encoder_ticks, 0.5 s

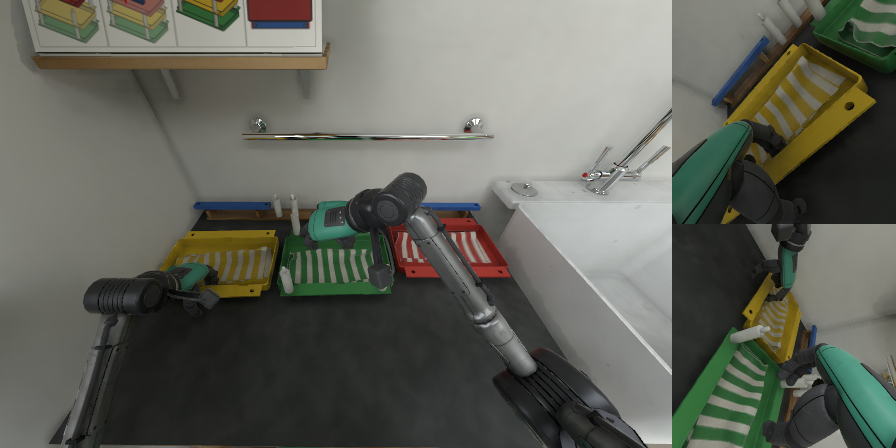R joints 41 15 -34 116 40 -85 -41, 493 13 146, 42 -4 -90, 11 99 1, 51, tips 15 14 125, 23 79 125, 7 80 125, -10 40 66, -21 39 60. L joints -3 13 10 129 11 -80 -4, 436 308 22, 0 14 -99, -100 1 0, 56, tips 15 -11 125, 23 -82 125, 7 -82 125, -10 -41 66, -22 -39 60. Torso joints 199. Base. Head 0 33. Camera 169 0 510, 73 0 -69, 0 -100 0
2510,2218,1664,3373,2500,1078,1585,51,15,14,125,23,79,125,7,80,125,-10,40,66,-21,39,60,2020,2197,2165,3521,2168,1132,2008,56,15,-11,125,23,-82,125,7,-82,125,-10,-41,66,-22,-39,60,199,0,0,2048,2049,2423

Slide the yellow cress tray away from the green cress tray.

2510,2219,1664,3373,2500,1078,1585,51,15,14,125,24,79,125,7,80,125,-10,40,66,-21,39,60,2019,2197,2165,3521,2168,1132,2008,54,15,-12,125,24,-80,125,7,-82,125,-10,-41,66,-21,-39,59,199,-16,0,2048,2049,2422
